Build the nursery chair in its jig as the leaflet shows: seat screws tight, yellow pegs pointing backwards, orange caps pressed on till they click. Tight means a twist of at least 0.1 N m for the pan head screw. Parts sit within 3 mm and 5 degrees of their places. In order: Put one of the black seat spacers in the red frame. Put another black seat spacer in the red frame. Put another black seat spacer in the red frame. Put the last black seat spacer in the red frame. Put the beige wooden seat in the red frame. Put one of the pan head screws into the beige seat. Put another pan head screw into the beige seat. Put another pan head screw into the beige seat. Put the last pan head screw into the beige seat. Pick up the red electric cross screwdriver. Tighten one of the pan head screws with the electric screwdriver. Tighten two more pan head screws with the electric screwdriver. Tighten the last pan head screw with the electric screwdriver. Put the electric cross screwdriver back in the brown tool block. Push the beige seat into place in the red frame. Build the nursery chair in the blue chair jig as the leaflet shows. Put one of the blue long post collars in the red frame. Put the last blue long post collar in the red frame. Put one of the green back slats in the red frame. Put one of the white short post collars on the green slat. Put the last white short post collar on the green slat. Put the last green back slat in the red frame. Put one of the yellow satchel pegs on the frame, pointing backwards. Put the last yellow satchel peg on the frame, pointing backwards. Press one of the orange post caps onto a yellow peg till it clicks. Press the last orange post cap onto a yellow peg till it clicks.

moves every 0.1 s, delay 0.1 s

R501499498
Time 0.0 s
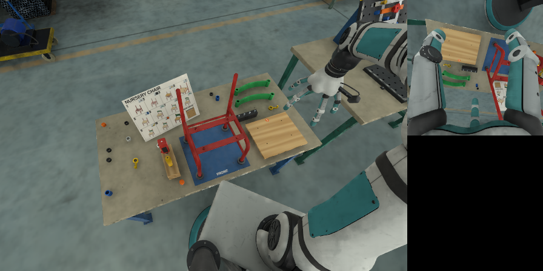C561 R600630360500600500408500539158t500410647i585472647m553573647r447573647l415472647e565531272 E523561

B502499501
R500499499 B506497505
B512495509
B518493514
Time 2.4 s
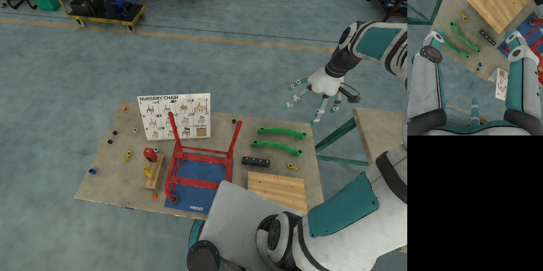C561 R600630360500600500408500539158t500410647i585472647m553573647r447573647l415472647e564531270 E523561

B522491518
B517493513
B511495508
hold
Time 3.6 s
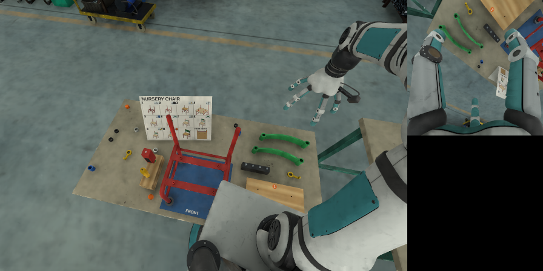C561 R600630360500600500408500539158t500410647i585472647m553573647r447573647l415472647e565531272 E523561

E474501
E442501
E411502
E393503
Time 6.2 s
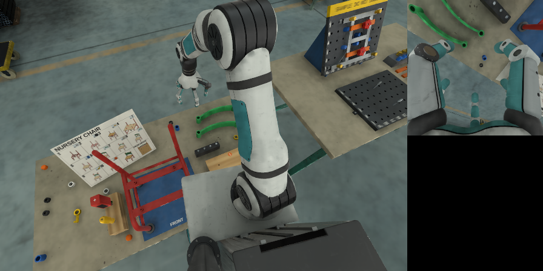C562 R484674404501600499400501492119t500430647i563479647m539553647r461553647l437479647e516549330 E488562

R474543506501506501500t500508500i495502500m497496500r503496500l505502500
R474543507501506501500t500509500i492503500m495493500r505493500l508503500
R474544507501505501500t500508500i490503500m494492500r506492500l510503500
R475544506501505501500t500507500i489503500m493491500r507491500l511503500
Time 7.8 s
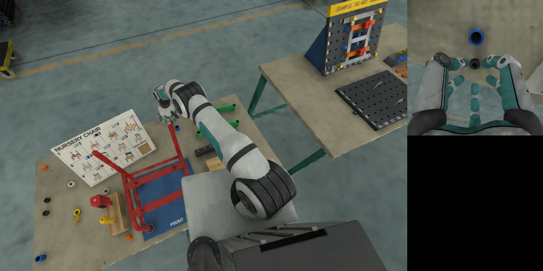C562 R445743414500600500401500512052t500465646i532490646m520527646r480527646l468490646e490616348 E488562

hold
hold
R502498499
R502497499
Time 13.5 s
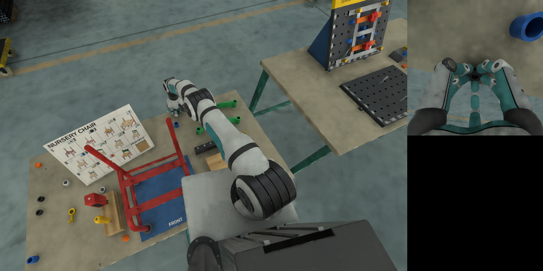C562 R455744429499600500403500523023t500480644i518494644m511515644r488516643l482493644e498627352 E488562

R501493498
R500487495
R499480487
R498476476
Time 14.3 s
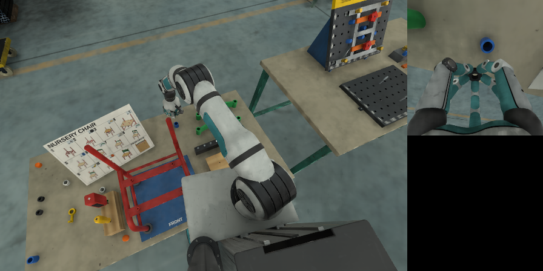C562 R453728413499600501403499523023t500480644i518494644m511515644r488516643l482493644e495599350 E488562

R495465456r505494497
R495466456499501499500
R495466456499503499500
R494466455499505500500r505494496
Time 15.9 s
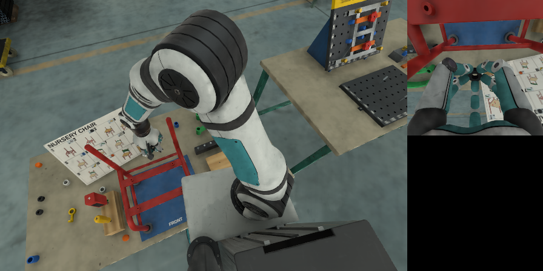C562 R443680332499600500417499556023t500480644i518494644m511515644r488516644l482493644e500540300 E488562

R496486446500509500500
R496486446499508500500
R496486446499508500500i491504495m494492495
R495486447499508500500
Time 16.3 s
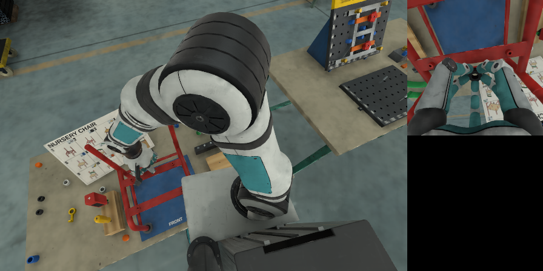C562 R441674308499600501425499566023t500480644i518494644m511515644r488516644l482493644e505535289 E488562

R496487446499507500500
R496487446499506500500
R496487448499505500500
R496489452499504500500
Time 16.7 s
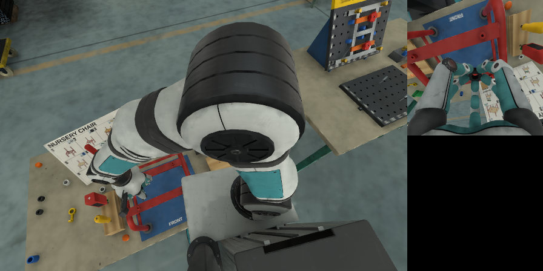C562 R439668285500600501433499574023t500480644i518494644m511516644r488516644l482493644e509532280 E488562

R496492462
R497495474
R499497487
Rt500503499
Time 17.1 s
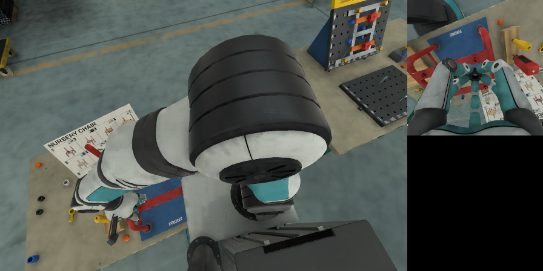C562 R438665271500600501435499576023t500480644i518494644m511516644r488516644l482493644e511531275 E488562

hold
hold
hold
hold
R501500501
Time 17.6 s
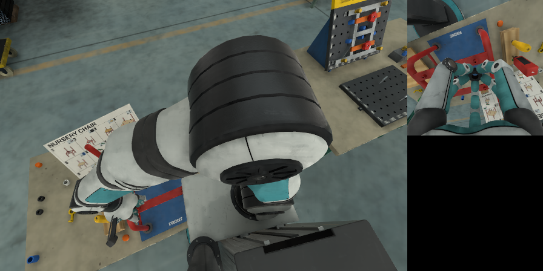C562 R437665270500600500435500576023t500480644i518494644m511516644r488516644l482493644e511531275 E488562

hold
R501500501
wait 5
R500506501497500499500
R499513502494500497500
R499520504491500496500
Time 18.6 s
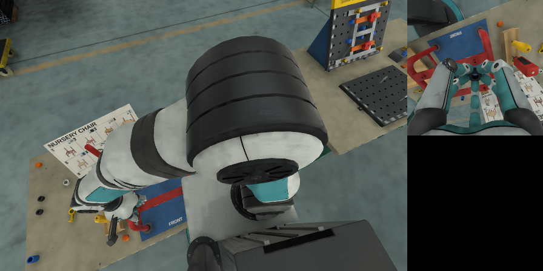C562 R437667270500600498435502576023t500480644i518494644m511516644r488516644l482493644e509532275 E488562

R499524504490500496500l510505495
R500522503491500497500
R501516502494499498500
R501510501497500499500
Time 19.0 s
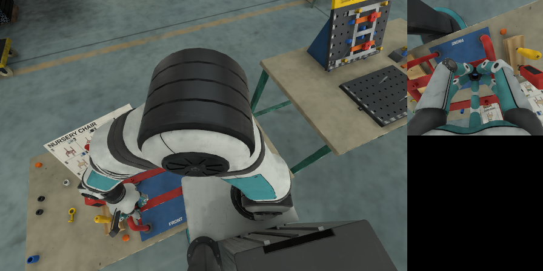C562 R437676271506599485435516574023t500480644i518494644m511516644r488516644l482493644e499536278 E488562

R502506500
R502503499
R502501497
R502501497504500502500
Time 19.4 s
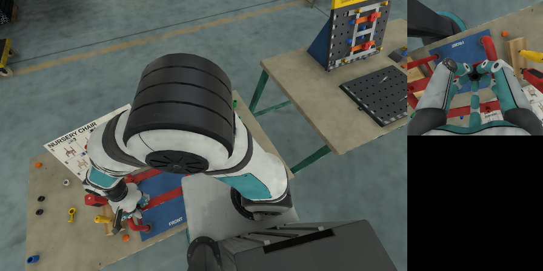C562 R437679271507598482435518574023t500480644i518494644m511516644r488516644l482493644e496538279 E488562

R502501498507500503500
R502501498509500504500r506494496l510506494
R502502498510500504500
R501502499508500504500
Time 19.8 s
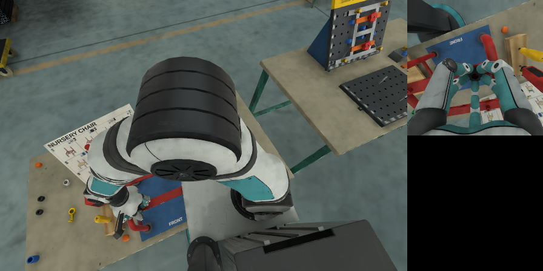C562 R437680271504600491435509575023t500480644i518494644m511516644r488516644l482493644e498537276 E488562

R500501500505500503500l510505494
R501500500
hold
hold
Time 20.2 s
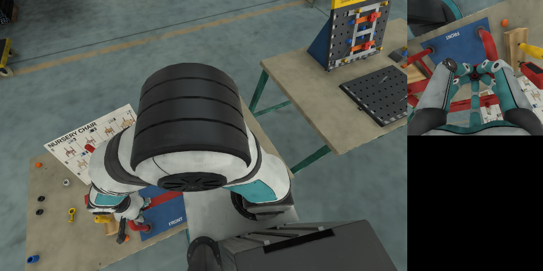C562 R437681271500600499435500576023t500480644i518494644m511516644r489516644l482494644e499537274 E488562

Ri493503496m496494496r504495497l507504496
Rt500501500i498501499m498498499r501498499l503501499
Rt500499500i501500500m500501500r500501500l499500500
R501499500501500500500
Rt500499500i501500500m501500500r500501500
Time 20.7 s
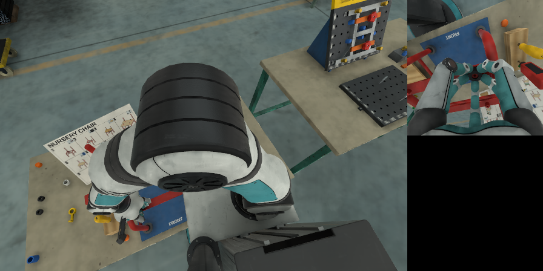C562 R437681270500600500435500576025t500479644i519494645m512517644r488517644l481493645e499537274 E488562

Rt500499500m501500500l499500500
Rt500497500i503499500m502502500r498502500l497499500
Rt500496500i504499500m503504500r497504500l496499500
Rt500496500i505498500l496499500
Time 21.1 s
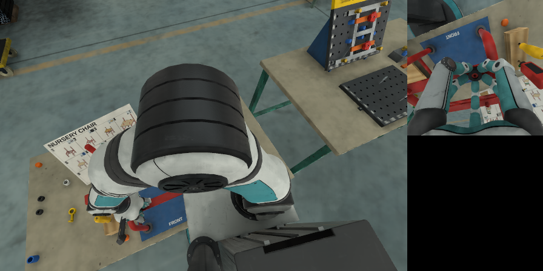C562 R437681270500600500435500576029t500477644i521493644m513518644r487518644l479493645e499537274 E488562

Rt500495501i505498501m503504501r497504501l495499501
R501499501t500496502i505498502m503504502r498503502l495499502
R501494501t500496502i504499502r498503502
R501488501l497499501
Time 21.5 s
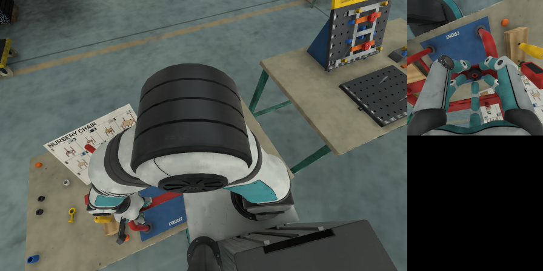C562 R437681271500600500435500576040t500472646i527491646m517523646r484523645l473491646e499537274 E488562

R502483504m501502501
R504481510t500498500i502500500r499502500l498499500
R505481517
R507483522
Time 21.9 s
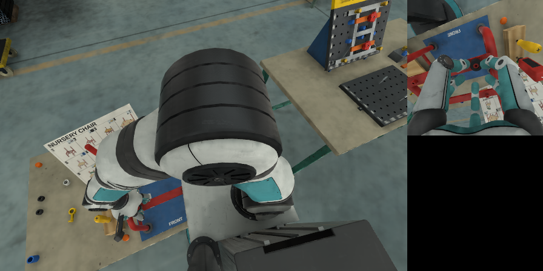C562 R438674273500600500434500576045t500469646i529491646m518524647r483525646l471491647e504534275 E488562

R507487520
R505491514500501500500
R503495506
R502498502
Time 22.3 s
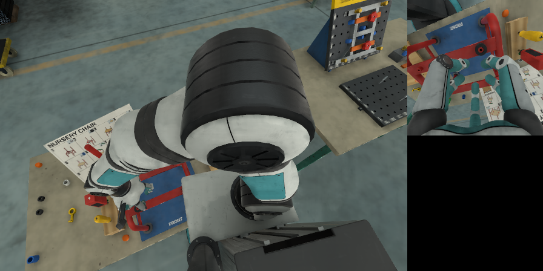C562 R440669281500600500435500576046t500469646i530491646m518525647r482525646l470490647e510532278 E488562

hold
hold
R501499500
R501494500e497495500
R501486500e497487500
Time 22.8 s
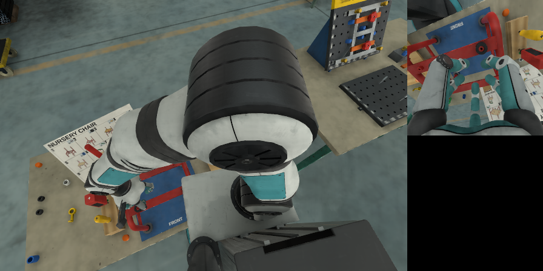C562 R440669281500600500435500576046t500469646i530491646m518525647r482525646l470490647e510532278 E488562

R501479500e498481500
R501478500e498480500
R501481500e497481500
R501488500e497488500
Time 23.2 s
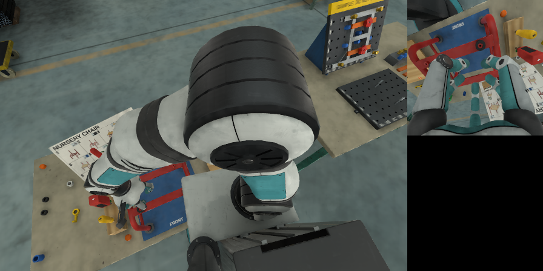C562 R440669281500600500435500576046t500469646i530491646m518525647r482525646l470490647e510533278 E488562

hold
hold
hold
hold
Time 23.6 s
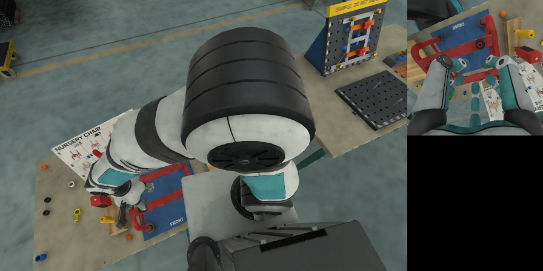C562 R440669281500600500435500576046t500469646i530491646m518525647r482525646l470490647e510532278 E488562

hold
B500501500
B500505502
B500510504
B500515506
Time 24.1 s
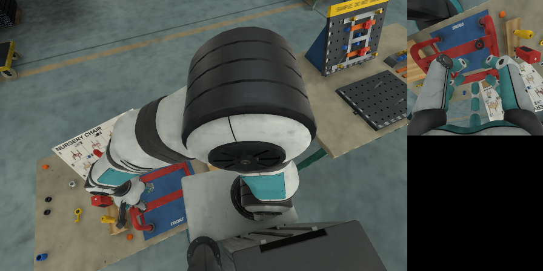C562 R440669281500600500435500576046t500469646i530491646m518525647r482525646l470490647e510532278 E488562

B500520508
B500526510
B500530512
B500535514
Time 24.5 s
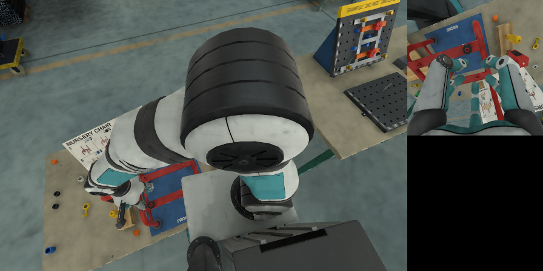C562 R440669281500600500435500576046t500469646i530491646m518525647r482525646l470490647e511532278 E488562

B500539515
B500543516
B500546518
B500549520
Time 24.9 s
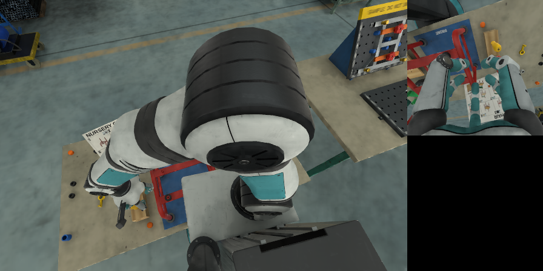C562 R440669281500600500435500576046t500469646i530491646m518525647r482525646l470490647e512532278 E488562

B500552521
B500554521
B500556522
B499558523
